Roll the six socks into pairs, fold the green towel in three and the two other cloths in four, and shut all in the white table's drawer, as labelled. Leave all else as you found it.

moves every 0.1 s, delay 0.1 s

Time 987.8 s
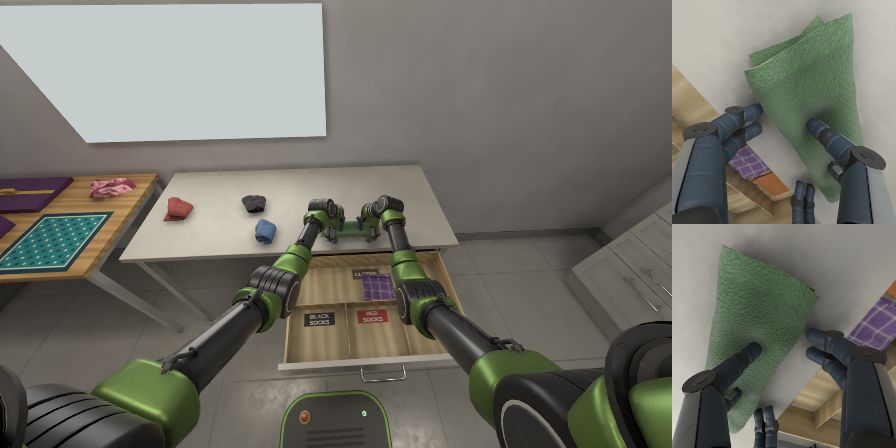C549 R532694410492600501554505416047t500467645i512531646m488531647e551635308 L501694408508600502549494587047t500533645i512469647m488469647e464624310 E497549

Ri500496500m500495500 Li500505500m500505500
Ri500496500m500495500 Lt500495500i500505500m500505500
Rt500505500i500496500m500495500 Lt500495500i500505500m500505500
Ri500496500m500495500 Lt500495500i500505500m500505500
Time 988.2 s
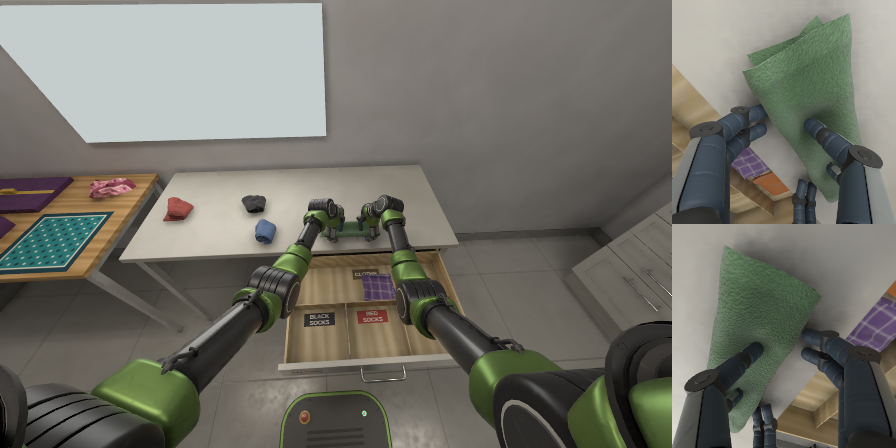C549 R532694410492600501554505416040t500469645i512527646m488526646e551635308 L501694408508600502549494587039t500530645i512474647m488474647e464624310 E497549

Rt500505500i500496500m500495500 Lt500495500i500505500m500505500
Rt500500501i500496500m500495500 Lt500495500i500505500m500505500
Rt500499500i500496500m500495500 Lt500495500i500505500m500505500
Ri500496500m500495500 Lt500494500i500505500m500505500
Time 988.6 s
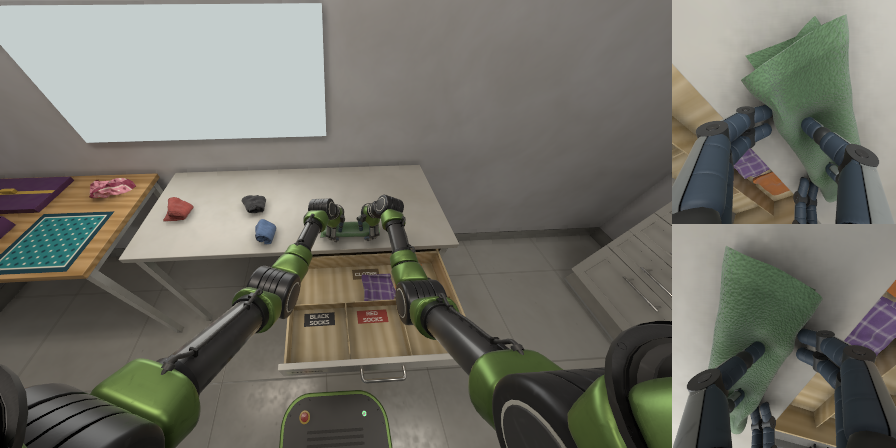C549 R532694410492600501555505416034t500470646i512523646m488520647e551635308 L501694408508600502549494587031t500528646i512480647m488480647e464624310 E497549

Ri500496500m500495500 Lt500494500i500505500m500505500
Rt500501500i500496500m500495500 L499501498t500499500i500506500m500505500
Ri500496500m500495500 Lt500500499i500506500m500505500
Rt500501500i500496500m500495500 Li500506500m500505500
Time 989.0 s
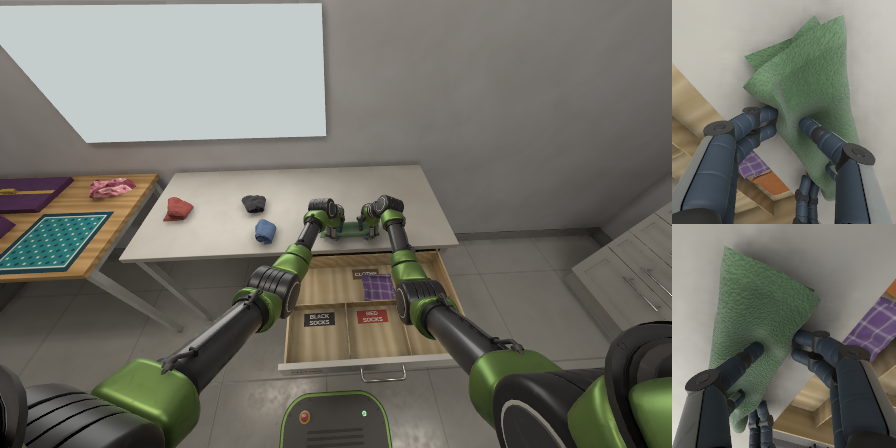C549 R532694410492600501555505416030t500469646i512518646m488514647e551635308 L501694409508600502549494587023t500526646i512487647m488486647e464624310 E497549

Ri500496500m500495500 Li500506500m500506500
Ri500496500m500495500 Li500506500m500506500
Ri500496500m500495500 Li500506500m500506500
Ri500496500m500495500 Lt500500501i500506499m500506499
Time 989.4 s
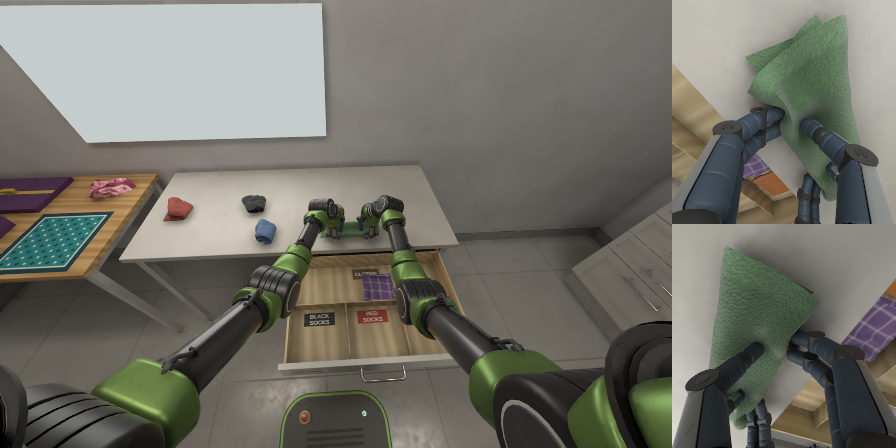C549 R532694410492600501555505416025t500469645i512514646m488508647e551635308 L501694408508600502549494587017t500527645i512493647m488493647e464624310 E497549

Ri500496500m500495500 Li500506499m500506499
Ri500496500m500495500 Li500506500m500506500
Ri500495500m500494500 Lt500496499i500503499m500502499
Ri500495500 Lt500492498i500505498m500504498
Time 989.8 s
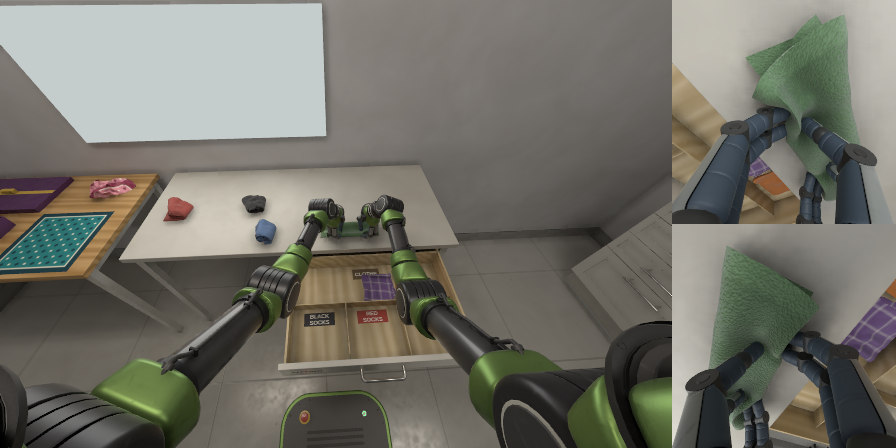C549 R532694410492600501555505416020t500469645i512509646m488503647e551635308 L501694409508600502549494587011t500527646i512499647m488498647e464624310 E497549

Ri500495500 Lt500489497i500506497m500505497
Ri500495500
Ri500495500
Ri500495500
